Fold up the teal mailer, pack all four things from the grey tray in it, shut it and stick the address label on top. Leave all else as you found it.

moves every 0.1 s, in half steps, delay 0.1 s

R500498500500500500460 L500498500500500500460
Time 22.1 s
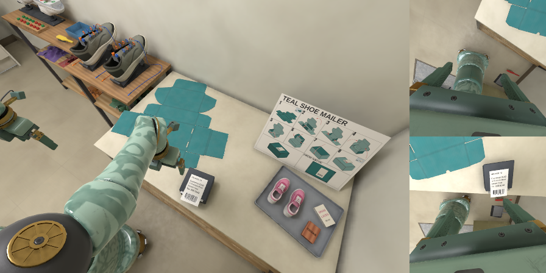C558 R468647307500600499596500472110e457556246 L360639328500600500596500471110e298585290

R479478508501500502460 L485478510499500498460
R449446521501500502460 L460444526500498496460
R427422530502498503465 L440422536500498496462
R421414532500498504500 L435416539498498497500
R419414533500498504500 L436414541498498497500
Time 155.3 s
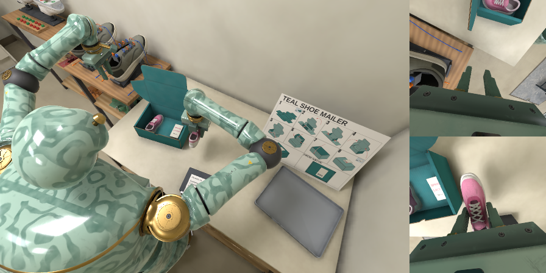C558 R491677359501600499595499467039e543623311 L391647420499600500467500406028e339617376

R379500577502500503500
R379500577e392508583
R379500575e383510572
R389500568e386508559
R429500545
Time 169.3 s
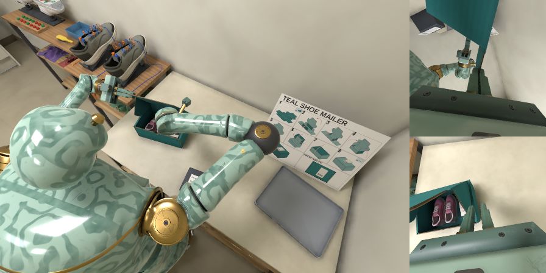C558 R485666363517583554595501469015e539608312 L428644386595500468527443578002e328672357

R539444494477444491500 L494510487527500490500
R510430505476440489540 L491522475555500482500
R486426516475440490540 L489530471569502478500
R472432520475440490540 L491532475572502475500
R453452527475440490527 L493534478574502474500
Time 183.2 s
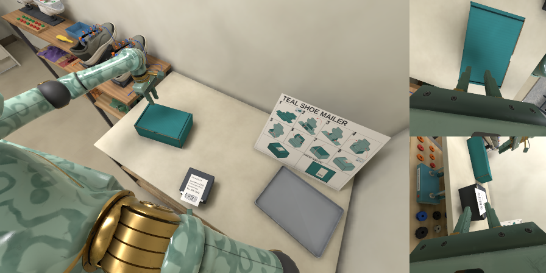C558 R487689281495523597510403524032e540627237 L443666399517598494465500406030e374616361

R500506540
R498506537
R499504524
hold
R500500500
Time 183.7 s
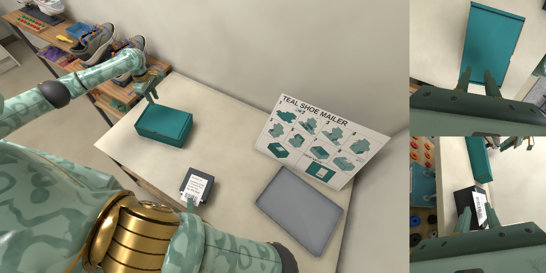C558 R487691290495523597510403524032e540628240 L443666399517598494465500406030e374616361

R499500498500500500468
hold
hold
hold
hold
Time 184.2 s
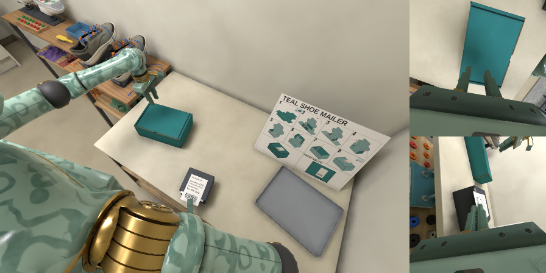C558 R487690290495522597510403523002e540627240 L443666399517598494465500406030e374616361

hold
R497490492
R495468484e514478496
R484430475e520462487
R473406479e520458483
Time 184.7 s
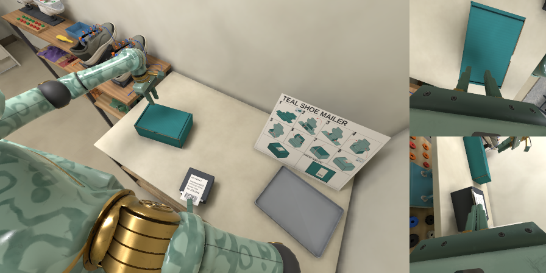C558 R486688289495523597510403523000e541626239 L443666399517598494465500406030e374616361

R464422525500498500500
R460452575
R459476607
R458490612
R459496614e480542572
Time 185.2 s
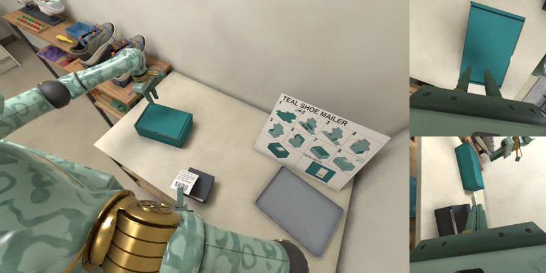C558 R478672299494524597510404524000e543623242 L443666399517598494465500406030e374616361

R459496614e477540579
R460496616500498500500e475534580
R460496616e471530578
R460496616e468524580
R460496613500498500500e463520580
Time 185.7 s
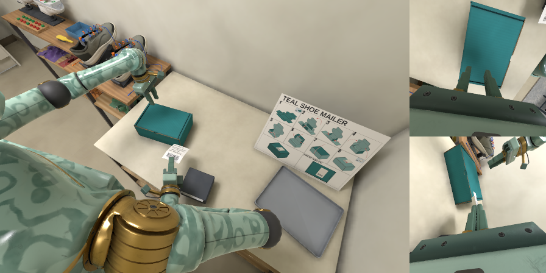C558 R467672329493523597510403524000e536633262 L443666399517598494465500406030e374616361

R460496613e462514581
R459496614e457510582
R459496614e454504581
R459498611498498501500e452500578
R463498609e450494574
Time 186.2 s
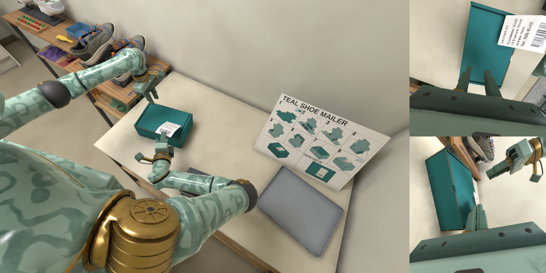C558 R456671359491523597509403524000e525637283 L443666399517598494465500406030e374616361

R467498601e450492567
R478500566e464494544
R491500527
R499500503
hold
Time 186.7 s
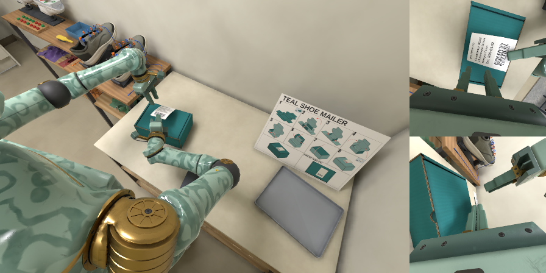C558 R449671379490523597509403524000e516636297 L443666399517598494465500406030e374616361

hold
hold
hold
hold
R502500499
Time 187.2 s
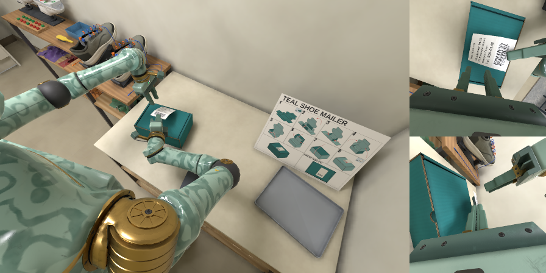C558 R449671379490524597509403524000e516636296 L443666399517598494465500406030e374616361

hold
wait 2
R495516496 L517518489
R489532490 L535538480
R487540487 L546548475501498502500
R491540487 L544546477
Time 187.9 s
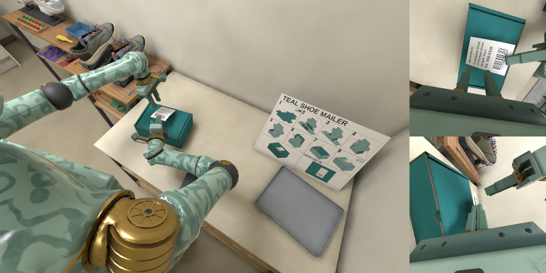C558 R449674379490524597509403524000e514637296 L446670397517598493465500406030e377617359

R494540487 L527544483
R493540485500498500500 L510542494
R496524490e493504500 L500542500
L497540499
R500498500 L499534498
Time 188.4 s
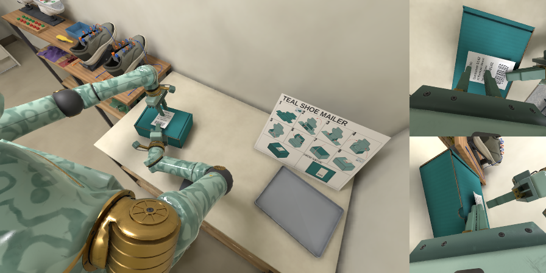C558 R447684376490523597509403524000e511642294 L452682394516599494466500406030e385621355

L500528500
L500518500
R499496498500500500513
R499492498
R499490498
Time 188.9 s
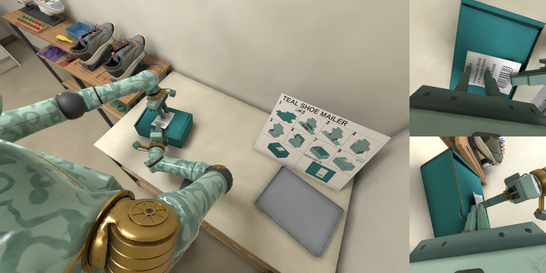C558 R447684376490524597509404525013e511641294 L452687394516599494466500406030e387622354

R502492499
R502496499
R504494483
R504490465
R504490455
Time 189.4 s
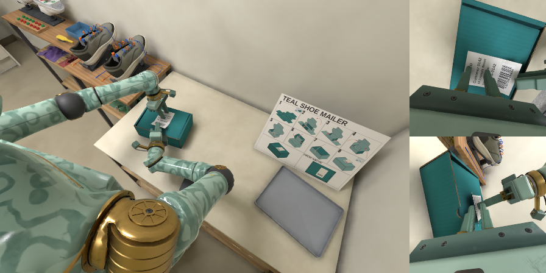C558 R447682373490524597509404525013e513641292 L452687394516599495466501406029e386622354

R506490458 L499506498
R506494475 L499492498
L500480496
L492478477
L482488452
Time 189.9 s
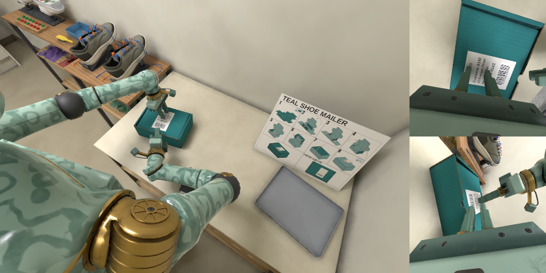C558 R448680366490524597509404525013e516642288 L452684393516599494466500406030e383623355

L476498440
L480500442
L486508464
L496516486
L499520498
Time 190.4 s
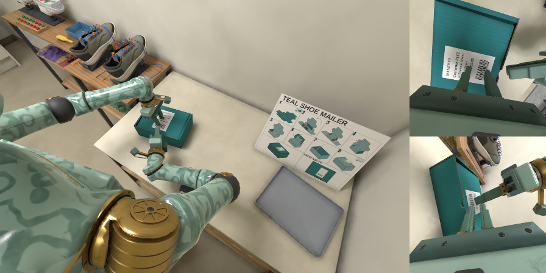C558 R448680366490524597509404525013e516642288 L448685382516599495466501406030e373629354

L500518500
R499498498 L499510498
L499506498
hold
hold
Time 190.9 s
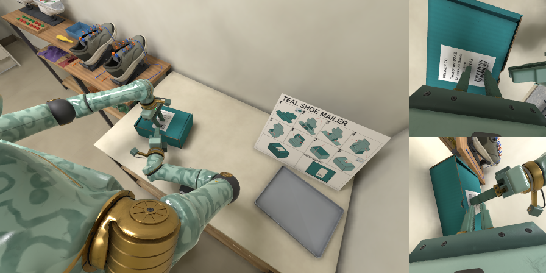C558 R448680366490524597509404525013e516642288 L448687382516599495466501406030e374629353

hold
hold
R499500503
hold
hold
R500500500
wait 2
L499508498
L499510498
L499510498505500497500
R500500500 L499510498513500494500
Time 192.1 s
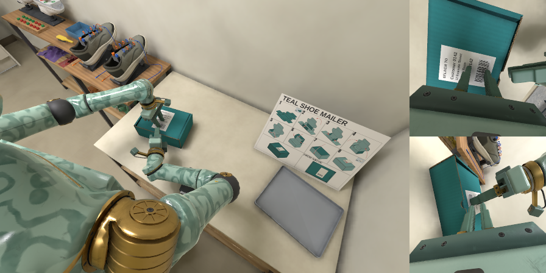C558 R448680366490524597509404525013e516642288 L448687382516599495466501406030e374629353

hold
L499510498504500500500
hold
hold
R513482454e525496477 L482468505500500500540
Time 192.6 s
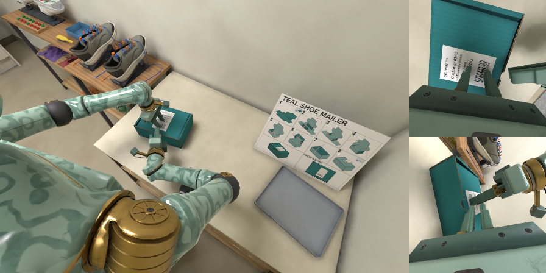C558 R448680366490524597509404525013e516642288 L448687382519598502466508406030e371631353

R527464409502500499540e552492448 L462428515500500500540
R553454393502500499540e572478430 L433414529499490498540
R572454404502500499540e579460426 L410432534496480500518
R585456417502500499534e582444424 L396444542494474502500
R584460430e574438427 L395446543494470502500
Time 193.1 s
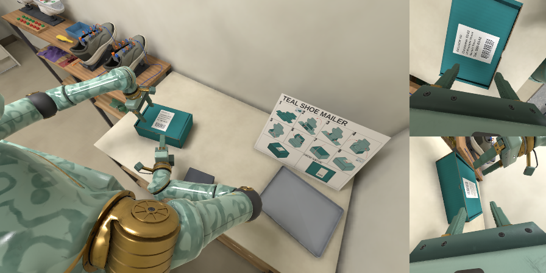C558 R460671345490524597509404525069e529637276 L433672388519598502475506403080e358625357

R558474456 L394448542494468502500
R524488482 L395448543494468502500
L395448543494468502500
L406452539494470502500
L440468524496480500500
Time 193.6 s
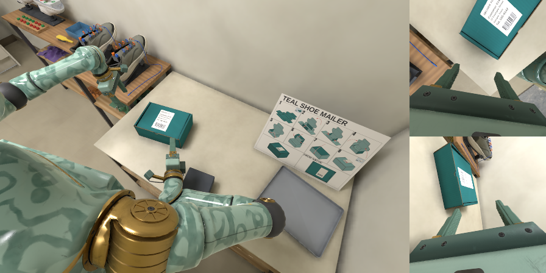C558 R470666337490523597509403524080e539628265 L406659399517598502503501400080e338616359

L473486510
R502500499
hold
hold
hold
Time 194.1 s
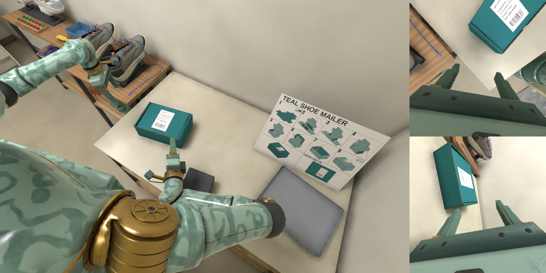C558 R470666337490523597509403524080e539628265 L400656401517598501509500400080e333613358

hold
hold
hold
hold
hold
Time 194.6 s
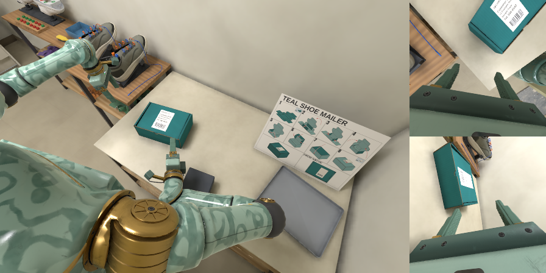C558 R470666337490523597509403524080e539628265 L400656401517599501509500400080e333613358

done
